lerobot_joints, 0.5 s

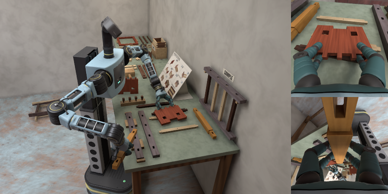R joints 101 116 -107 112 -71 87 -3, 279 -442 148, -1 44 -90, -100 2 2, 23, tips 18 -19 130, 19 20 130, -19 20 130, -19 -19 130. L joints 39 77 -84 123 -151 3 -65, 408 147 57, 51 -68 -53, -81 -59 0, 82, tips 19 49 131, 19 -49 131, -19 -53 130, -19 53 130. Torso joints 714. Base. Camera 596 -1245 1010, -20 82 -53, 97 24 0
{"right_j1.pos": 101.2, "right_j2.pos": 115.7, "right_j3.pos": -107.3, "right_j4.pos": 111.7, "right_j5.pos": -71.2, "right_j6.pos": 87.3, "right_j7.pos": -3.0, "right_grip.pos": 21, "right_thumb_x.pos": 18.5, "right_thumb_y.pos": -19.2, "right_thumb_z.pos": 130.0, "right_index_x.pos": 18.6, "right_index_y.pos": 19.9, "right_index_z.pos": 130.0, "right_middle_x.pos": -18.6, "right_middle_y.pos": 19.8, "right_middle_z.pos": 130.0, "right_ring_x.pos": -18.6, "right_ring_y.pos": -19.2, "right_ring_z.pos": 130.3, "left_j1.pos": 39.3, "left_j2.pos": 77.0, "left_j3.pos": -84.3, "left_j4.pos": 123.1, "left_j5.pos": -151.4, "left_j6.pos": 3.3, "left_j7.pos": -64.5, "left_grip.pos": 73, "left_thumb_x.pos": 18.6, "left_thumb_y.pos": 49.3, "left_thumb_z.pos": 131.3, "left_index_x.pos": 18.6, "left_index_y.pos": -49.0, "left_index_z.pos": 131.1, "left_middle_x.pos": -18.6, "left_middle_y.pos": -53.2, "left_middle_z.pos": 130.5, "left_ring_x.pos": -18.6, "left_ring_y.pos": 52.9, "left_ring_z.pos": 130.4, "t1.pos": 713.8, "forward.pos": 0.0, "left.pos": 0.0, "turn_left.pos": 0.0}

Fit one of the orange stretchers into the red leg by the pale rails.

{"right_j1.pos": 101.2, "right_j2.pos": 115.7, "right_j3.pos": -107.3, "right_j4.pos": 111.6, "right_j5.pos": -71.0, "right_j6.pos": 87.4, "right_j7.pos": -3.2, "right_grip.pos": 8, "right_thumb_x.pos": 18.5, "right_thumb_y.pos": 5.1, "right_thumb_z.pos": 119.6, "right_index_x.pos": 18.6, "right_index_y.pos": -21.5, "right_index_z.pos": 102.3, "right_middle_x.pos": -18.6, "right_middle_y.pos": -21.9, "right_middle_z.pos": 101.2, "right_ring_x.pos": -18.6, "right_ring_y.pos": 21.8, "right_ring_z.pos": 104.3, "left_j1.pos": 76.4, "left_j2.pos": 67.6, "left_j3.pos": -101.2, "left_j4.pos": 128.7, "left_j5.pos": -118.5, "left_j6.pos": 41.0, "left_j7.pos": -74.4, "left_grip.pos": 74, "left_thumb_x.pos": 18.6, "left_thumb_y.pos": 49.8, "left_thumb_z.pos": 131.3, "left_index_x.pos": 18.6, "left_index_y.pos": -50.1, "left_index_z.pos": 130.9, "left_middle_x.pos": -18.6, "left_middle_y.pos": -41.5, "left_middle_z.pos": 131.5, "left_ring_x.pos": -18.6, "left_ring_y.pos": 41.3, "left_ring_z.pos": 131.4, "t1.pos": 714.6, "forward.pos": 0.0, "left.pos": 0.0, "turn_left.pos": 0.0}
